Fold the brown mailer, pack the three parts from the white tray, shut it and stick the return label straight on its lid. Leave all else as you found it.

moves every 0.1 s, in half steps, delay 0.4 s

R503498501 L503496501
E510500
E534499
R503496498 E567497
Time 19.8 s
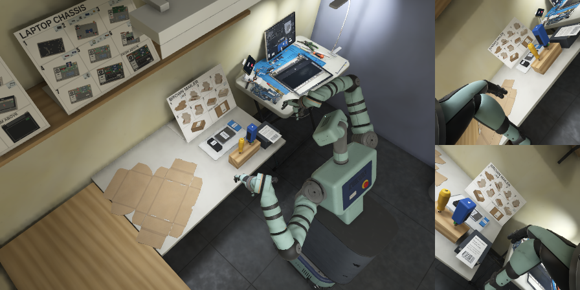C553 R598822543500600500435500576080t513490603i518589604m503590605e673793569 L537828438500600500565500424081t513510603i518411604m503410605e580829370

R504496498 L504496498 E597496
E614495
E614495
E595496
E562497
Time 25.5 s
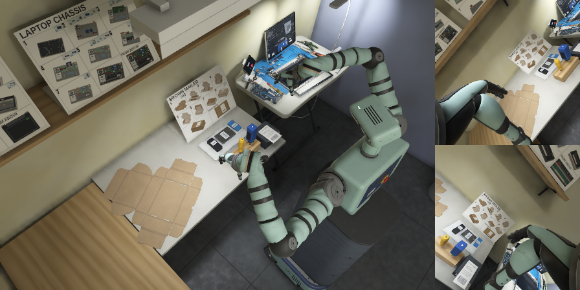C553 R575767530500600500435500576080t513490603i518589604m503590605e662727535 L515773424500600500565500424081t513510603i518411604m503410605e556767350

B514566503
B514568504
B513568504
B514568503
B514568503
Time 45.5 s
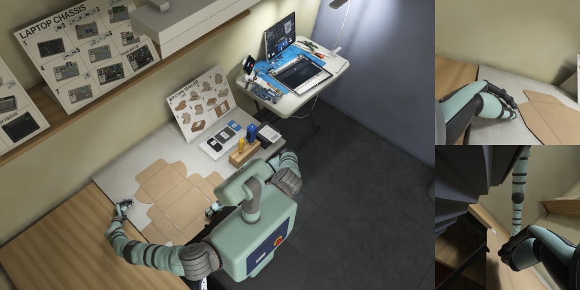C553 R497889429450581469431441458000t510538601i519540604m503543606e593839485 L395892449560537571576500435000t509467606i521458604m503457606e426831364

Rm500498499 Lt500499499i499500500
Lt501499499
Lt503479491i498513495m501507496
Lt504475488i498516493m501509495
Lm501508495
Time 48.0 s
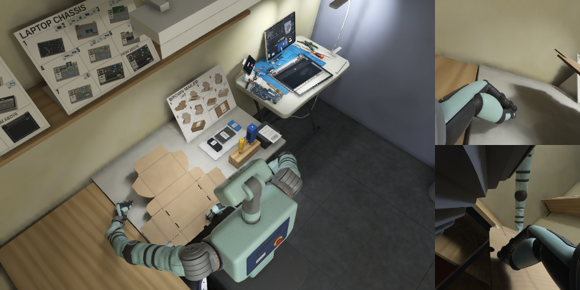C553 R497897429449581469431441458000t510538602i519536603m503542606e592842483 L395892449560537571576500435000t510466604i518461605m503458606e425831364

Rt502499500m500498499
hold
Rt501499500
Lt501499500
Rt501499500 Lt501498500
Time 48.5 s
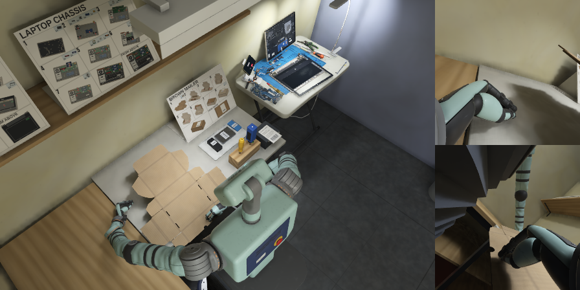C553 R497896429449581469431441458000t510539603i518539605m503543606e592842483 L395892449560537571576500435000t510465605i518459605m503458606e425831364

Ri501501500
Lt501499500
Rt501499500 Lt501500500
Rm500498500
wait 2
Ri501503501m500499499 Lt501499500
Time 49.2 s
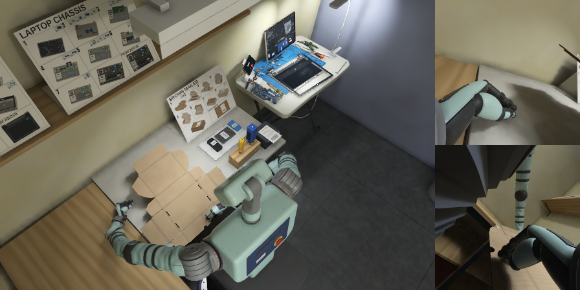C553 R497897429449581469431441458000t510538602i519538604m503543606e592842483 L395892449560537571576500435000t510464605i518458605m503458606e425831364

hold
Rt500499500
hold
hold
hold
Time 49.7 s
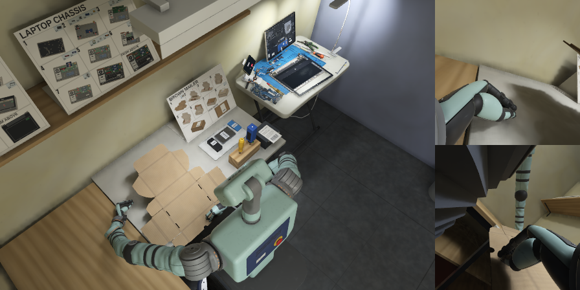C553 R497897429449581469431441458000t510537602i519538604m503543606e592842483 L395892449560537571576500435000t510465605i518458605m503458606e425831364

Ri501503501
hold
Lt501499500
hold
hold
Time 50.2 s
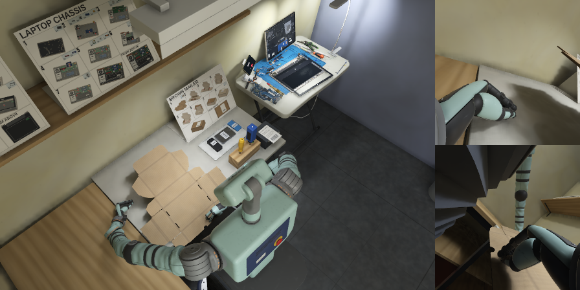C553 R497897429449581469431441458000t510537602i519538604m503543605e592842483 L395892449560537571576500435000t510465605i518458605m503458606e425831364

hold
Rm500498500
hold
hold
hold
hold
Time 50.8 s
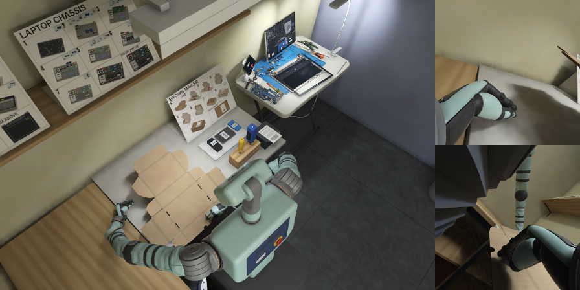C553 R497897429449581469431441458000t510537602i519538604m503543605e592842483 L395892449560537571576500435000t510465605i518458605m503458606e425831364

hold
hold
hold
hold
hold
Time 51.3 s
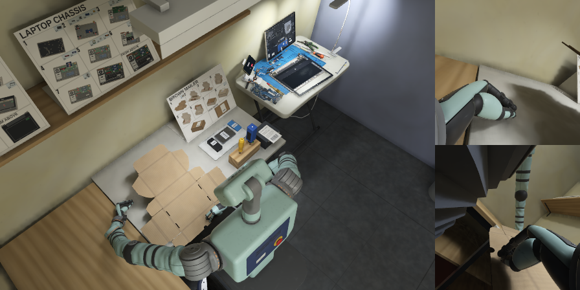C553 R497897429449581469431441458000t510537602i519539604m503543606e592842483 L395892449560537571576500435000t510465605i518458605m503458606e425831364

hold
hold
hold
Ri500501500
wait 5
Ri501503501
hold
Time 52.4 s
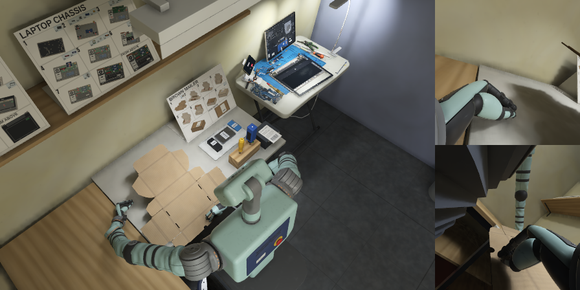C553 R497897429449581469431441458000t509537602i519538604m503543606e592842483 L395892449560537571576500435000t510465605i518458605m503458606e425831364

hold
hold
Rm500498499
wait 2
Rm501498499 L512496505
L526496516
L535496524
L537496528
L535496530
L534496531
R500498500 L525496523
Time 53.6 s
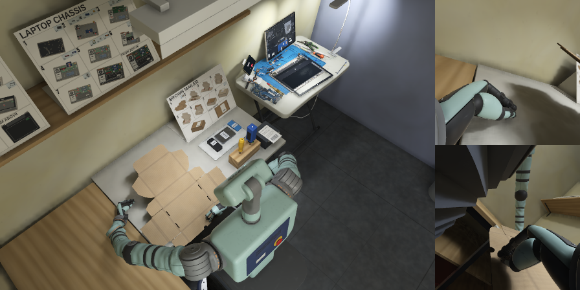C553 R497896429449581469431441458000t509536602i519538604m503543605e592842483 L398892452560537571576500435000t510465605i518458605m503458606e425830363

R500494500
R500486500
R500476500
R493464505500510500500i500499499m500496499 L501498499
R485454508499524501500i500502501m500498499 Lt502497499i500502499m501502499
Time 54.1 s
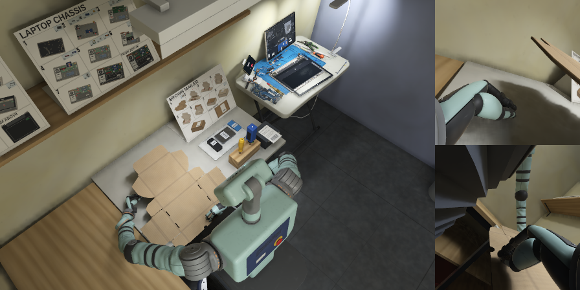C553 R497896429449581469431441458000t510536602i519538604m504543605e592841483 L406892459560537571576499435000t510465605i518458605m503458606e426831365

R476460511500538503500 Lt502494498i499503499
R468476517502550504500 Lt503486494i498509496m501505497
R466490523500556506500 Lt504479490i498514494m501508496
R463494526500560506500e506584319 Lt504481491
R463496526502562504500e480568306 Lt506477488i499516492m501509495
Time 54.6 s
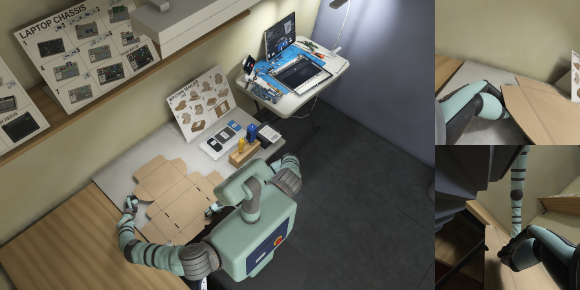C553 R494888431446581475426441467000t509536602i519538604m503542606e600848474 L406892460560537571576499435000t511464605i518459605m503458606e426831365

R463496526501562501500e454546295 Lt504489495i500507497m500506497
R466504523501556501500e436522309 L501496499t503491496i501505498m498505497
R473518518502548504500e431500339 Lt502492496i501504498m497505497
R482528511501532501500e447494398 Lt501500499i501499500m499502499
R493532505e473494456 Lt501503500i500497501m500501500
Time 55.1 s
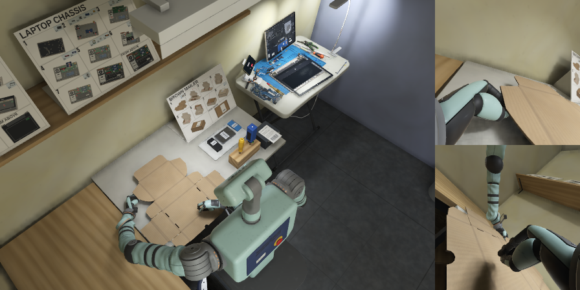C553 R483886438438578506422438508000t510536602i519540605m503543606e600868426 L406892459560537571576499435000t510461603i517462604m506456607e426831365

R500530500500504500500e489498485 Lt501501500
R503522500 Lt501499500i499500500
R503514500t501506498i499494498m500495498 Lt502491497i499506498m500504498
R501508499t502506498i498490496m500492497 Lt503481492i498512495m501508496
Rt502501500i498493497m500494498 Lt503487495i498508497m501506497
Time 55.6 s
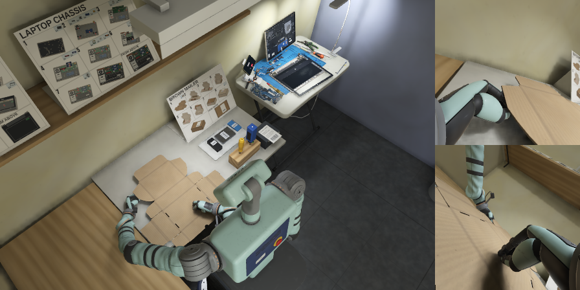C553 R478892442442578524428437530000t510537602i519540605m503543606e590868403 L406892459560537571576499435000t511463603i520459605m503457606e426831365

Rt502500501i498496498m501494498 Lt504488495i500508496m501506496
Ri497497499
Rt502501501 Lt504495499i498501500m501504498
Lm502504498
Ri498495498 L503494503
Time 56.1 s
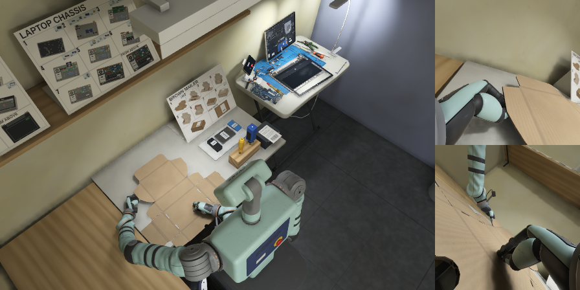C553 R478894442441577524429437531000t510539601i520537604m502544606e590868403 L406892459560537571576500435000t509460602i517462604m502457606e426831365

Lt502500500i499501499m501503498
Rt503501501 L501496501t503494497i500504498m500505497
Lt504493497i500505498
hold
Rt503500500 L503492500502502504500
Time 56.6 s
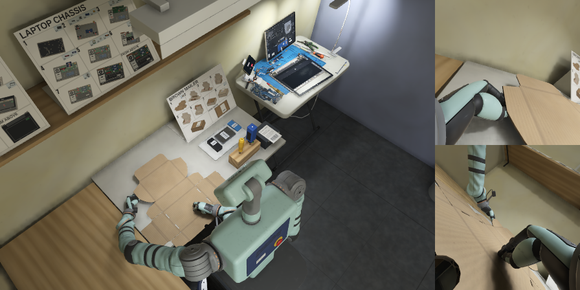C553 R478894442442577524429437531000t511540602i519539604m502544607e590868403 L406892459560537571576500435000t510459603i517461604m504457606e426831365

L504472501503510514500
L508450500507518522500
L515434492512522525500t504493497m501506497
L522426482518524522500t504490496i499505497
L527428473522526523500t504488495i498507497m501507497
L530434468524528524500t504486494i498508496m501508496
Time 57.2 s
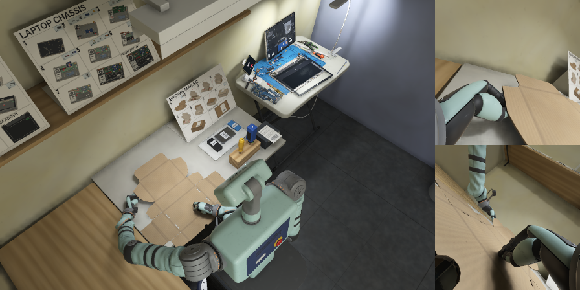C553 R478894442442577524429437531000t510541602i518539604m502544607e590868403 L407888459561540568573506431000t510459602i518463604m503457606e424828363

L537440463525528526500t507473482i498518489m501514492
L541446459527528527500t507476485i499517490m501513493
L545452454525528529500
L546460453524528530500t507472481i498518488m500515491
L550470451523528532500t508471480
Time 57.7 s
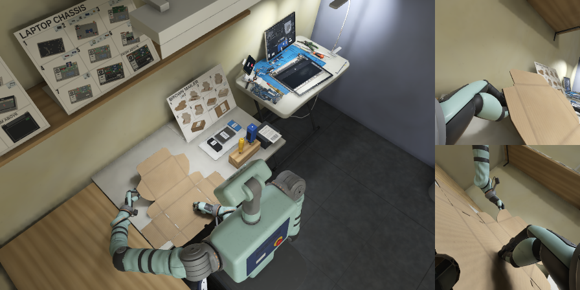C553 R478894442442577524429437531000t510541602i518539604m502544607e590868403 L413871453566544561550535421000t510458602i517463604m503456606e418820352

L553476448520526532500t508469477i498519487m500517490
L556484445518524533500t509468476
L556494445517524535500t508469477i498517488
L554502447513524533500
L553510448510522534500
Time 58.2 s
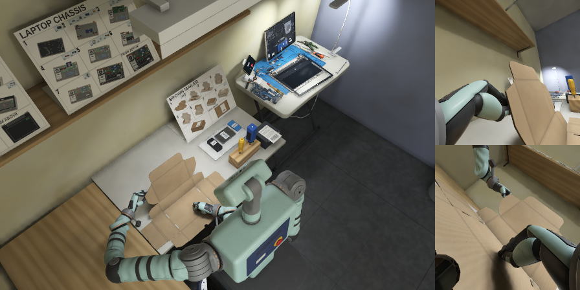C553 R478894442442577524429437531000t510541602i518539604m502544607e590868403 L426861440566551555516562423000t510457602i517467602m504456606e416814340

L549514453508518529500t506476485i499512491m501513493
L543516458505516527500t504483491i500508494m501510494
L537520466502514524500t503490496i500503496m500508496
L533522470502514521500t501497500i502498500m499506498
L530522470501512520500t501504502i503493503m498504499
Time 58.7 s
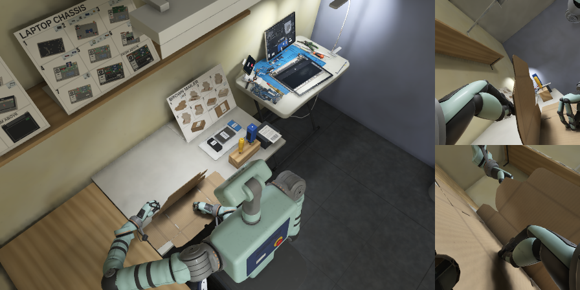C553 R478894442442577524429437531000t510541602i518539604m502544607e590868403 L440861425557565550479571433000t511456601i517467601m503457606e416810329

L527520476499510518500t500504502
L518510486501506511500t499504502i503496503m500503499
L500496503500502503500
L473474530497498494500t499505502i502496502m501502499
L450458555495494490500t499507502i502495502m501501500
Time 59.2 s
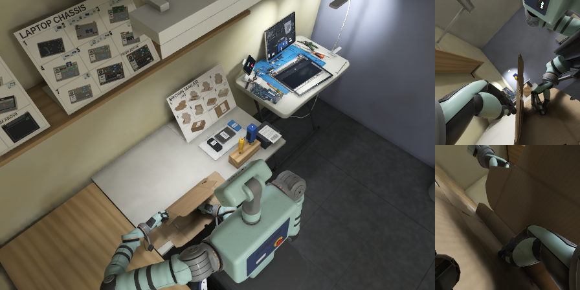C553 R478894442442577524429437531000t510541602i518539604m502544607e590868403 L449868416547575546456565438000t511457602i518464601m502456607e417808325

L442458566494492489500i501496501
L442470566494490489500m500501500
L442488563494488489500
L443502562492486488500
L443508562492486488500
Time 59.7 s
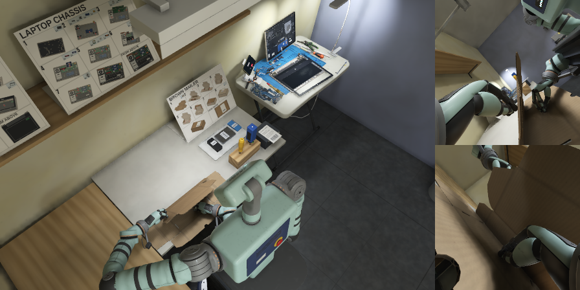C553 R478894442442577524429437531000t510541602i518539604m502544607e590868403 L442863423548575545458565436000t511458604i521460604m502456607e415806332

L445510561492486488500m500500499
L446510562491484489500t499505501
L452508556491486489500
L472504534495490493500
Lt499502501i500502500m500501500
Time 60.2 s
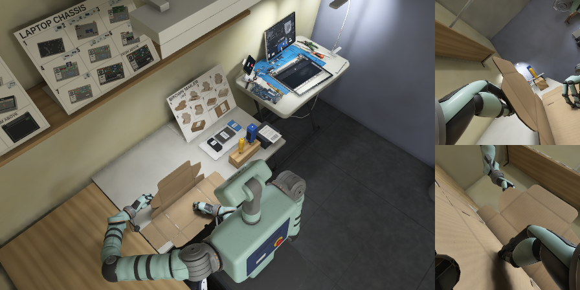C553 R478894442442577524429437531000t510541602i518539604m502544607e590868403 L426862440553572545473564428000t511459604i521459604m502457607e415811348

L500498500t499502500
Lt499502500
Lt499505501i499499500
L501498501t499503501i499500499
L500500500
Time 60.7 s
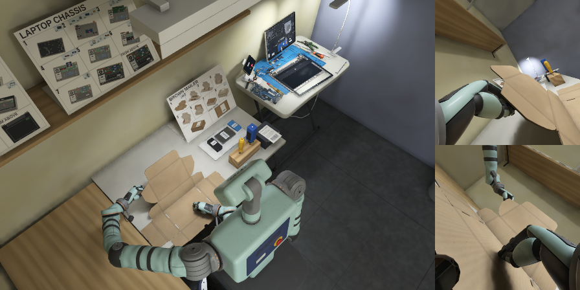C553 R478894442442577524429437531000t510541602i518539604m502544607e590868403 L417864449554571546483562424000t511460604i521460604m502456607e417814356

L500500500
Lm500501499
L501498501
hold
Lt500501500i499501500
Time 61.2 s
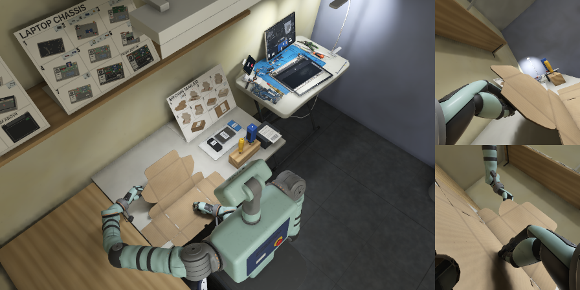C553 R478894442442577524429437531000t510541602i518539604m502544607e590868403 L417865449554571546483562424000t510460604i520460603m502457607e417814356

hold
hold
hold
Lt500502501
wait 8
Lt500502501
hold
Lt500505501i500499500m500499500
Lm500499500
Lm501500500
Lt500501500i500502500m500502500
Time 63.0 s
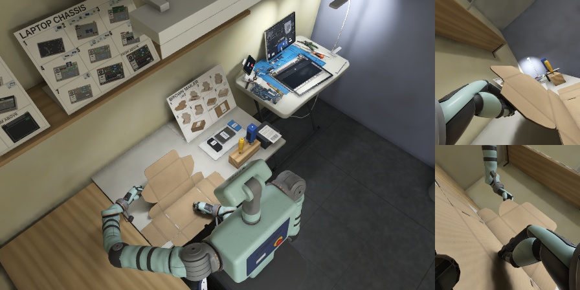C553 R478894442442577524429437531000t510541602i518539604m502544607e590868403 L417865449554571546483562424000t510460604i520460604m502457607e417814357

Lt500499499m500502499
Lt500499500m500502499
Lt500501500
hold
hold
hold
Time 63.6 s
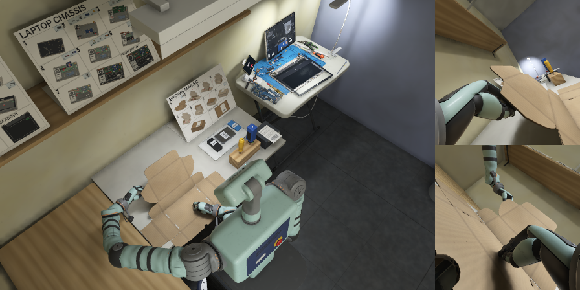C553 R478894442442577524429437531000t510541602i518539604m502544607e590868403 L417865449554571546483562424000t510462604i520461604m502456607e417814357

Lt501499500i499501499
Lm501502499
L490498488t501503501i500498500m500499500
L467498467t500516502i501486502m499487501
L454498455t500527502i501473502m500474501
L453498451t501529500i500474501m501474500
L472498445t501519499i500480499m502482498e493488472
L507502433i498490499
L539506422t501504499m501497499
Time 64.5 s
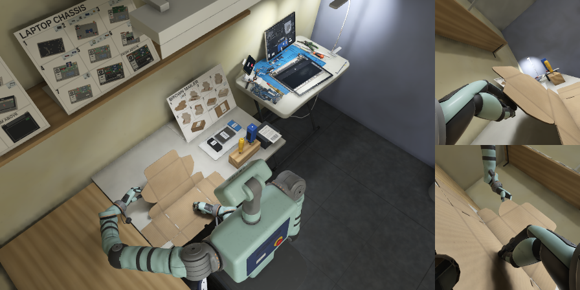C553 R478894442442577524429437531000t510541602i518539604m502544607e590868403 L412865444554571546483562424007t510471606i520453605m501449607e416814354

L563508417i498498500
L577512440493506510500
L583518478484514526500t501500500i499499501
L583524510478520536500
L578526530475520539500m500500499
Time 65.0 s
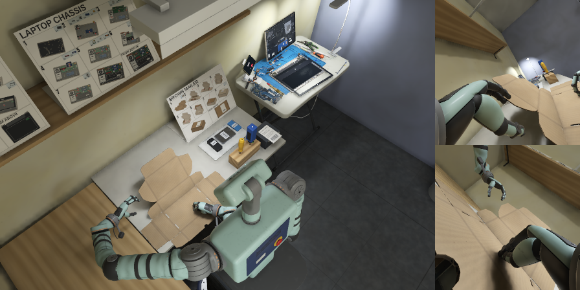C553 R478894442442577524429437531000t510541602i518539604m502544607e590868403 L413866426553571546483562424054t511494605i519428605m503426606e415809336

L573526539474520541500
L571526541474520544500
L574526541475520545500
L575528539474520544500
L565534538478516536500
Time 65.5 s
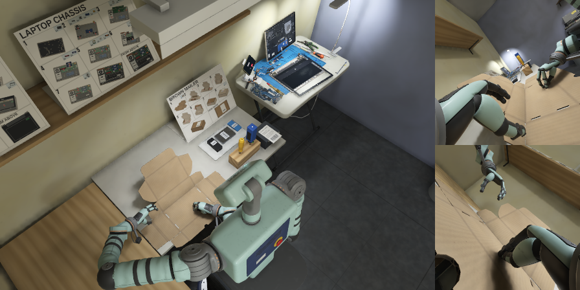C553 R478894442442577524429437531000t510541602i518539604m502544607e590868403 L433874424536590525458540418055t512495605i518427606m503427605e413800340

L553544537486510525500
L542546531494506513500
L531542523
L518534513
L507524504
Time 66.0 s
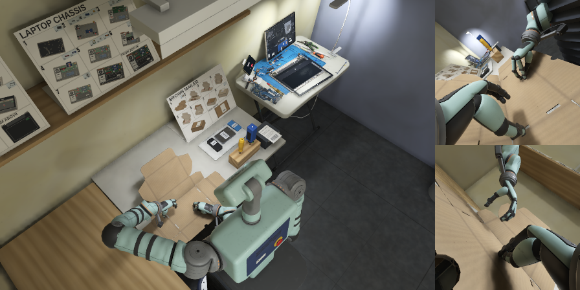C553 R478894442441577524429437531000t510541602i518539604m502544607e590868403 L451884435502600501437502423055t512494605i518427606m503426605e419786376

L501512501500500500500
L501510499i500499500
Lm500500501
hold
Li501498500
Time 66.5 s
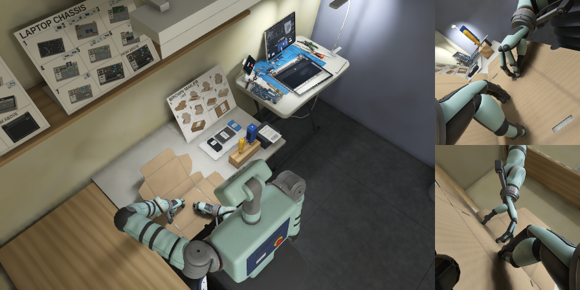C553 R478894442442577524429437531000t510541602i518539604m502544607e590868403 L456893439499600499435499424055t512494605i518428605m503427605e422792382

R501498501t503497501i499498499m501497498
R501482501t502486502i501510502m501507499 Li501497500
R514470494500494500500t502476503i501524503m500516500 Lt501500499
R533468482500486503500t503475502i500525502m500517500 Li500496500
R548474474502478504500i499520499m501515499
